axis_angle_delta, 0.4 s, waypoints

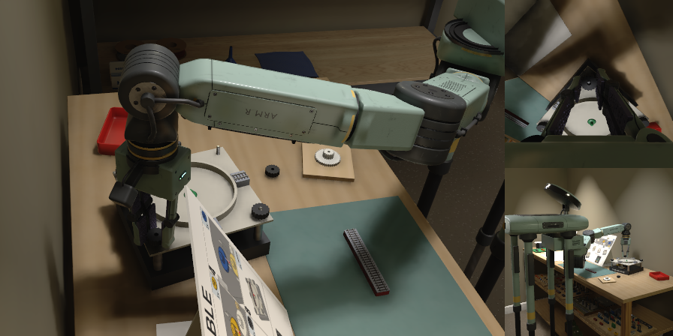R 828 206 110, 0 0 -100, 79 -61 0, 24. Base. Camera 883 787 703, -24 -74 -63, -97 25 7

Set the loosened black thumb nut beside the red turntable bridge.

position: -0.2 0.0 1.4; rotation: 0.39 0.46 -0.80 0.1; gripper: 0.0
base: 0.0 0.0 0.0
